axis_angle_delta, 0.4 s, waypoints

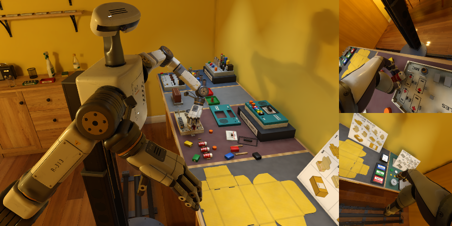R 326 -502 491, 0 0 -100, 100 0 0, 96, tips 15 -12 123, 21 106 124, 4 106 125, -13 107 122, -28 104 102. L 303 459 60, -1 0 -100, 37 93 0, 21, tips 15 -29 124, 23 -65 125, 7 -65 125, -10 -42 56, -22 -42 51. Base. Camera 408 -871 891, -16 86 -48, 99 16 -5

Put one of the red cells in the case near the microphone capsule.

right position: 0.0 0.0 0.0
left position: -1.3 1.6 0.0; rotation: -0.01 0.00 1.00 31.6; gripper: 0.6; thumb: 0.1 -1.1 -0.2; index: -0.1 0.7 -0.2; middle: 0.0 0.5 -0.2; ring: 0.0 0.0 0.0; little: 0.0 0.0 0.0
base: 0.0 0.0 0.0
